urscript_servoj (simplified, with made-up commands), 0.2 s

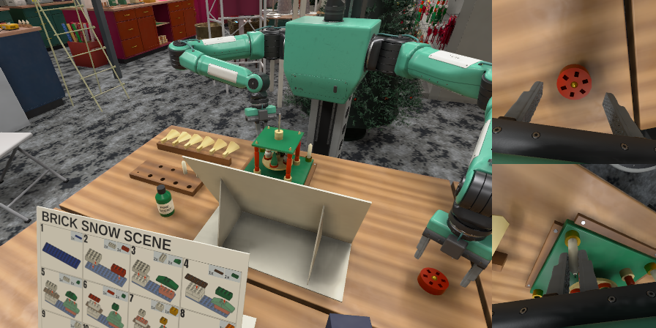R joints 89 44 -102 135 -113 70 -130, 426 -104 75, 20 21 -96, -71 71 0, 12. L joints 94 48 -110 58 102 -77 -9, 715 502 66, 0 0 -100, 30 95 0, 82. Torso joints 522. Base. Camera 1243 337 606, -69 -44 -57, -52 85 -3
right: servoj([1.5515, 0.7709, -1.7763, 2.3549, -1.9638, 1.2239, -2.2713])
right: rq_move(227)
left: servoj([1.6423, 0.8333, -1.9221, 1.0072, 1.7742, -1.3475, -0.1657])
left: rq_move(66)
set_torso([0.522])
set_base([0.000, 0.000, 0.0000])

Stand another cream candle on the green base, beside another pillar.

right: servoj([1.5509, 0.7718, -1.7765, 2.3572, -1.9653, 1.2254, -2.2701])
right: rq_move(199)
left: servoj([1.6445, 0.8346, -1.9221, 1.0094, 1.7736, -1.3490, -0.1647])
set_base([0.000, 0.000, 0.0001])
